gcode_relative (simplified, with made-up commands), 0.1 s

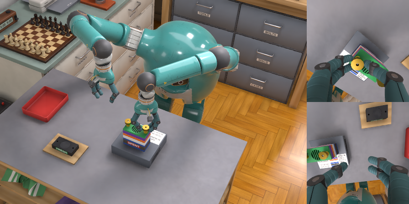R 514 -183 235, 1 0 -100, -24 -97 0, 45, tips 0 -32 145, 12 30 146, -12 30 146. L 559 6 169, 1 1 -100, 47 -88 0, 22, tips 0 21 145, 12 -19 146, -12 -18 146. Base. Camera 1637 357 1366, -70 -21 -68, -32 95 3

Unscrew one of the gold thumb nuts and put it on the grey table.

T1 G91 G1 X0.0 Y0.0 Z0.0 A0.0 B0.0 C0.0 S45.3
T2 G91 G1 X-0.8 Y0.5 Z0.4 A0.0 B0.0 C0.0 S28.4
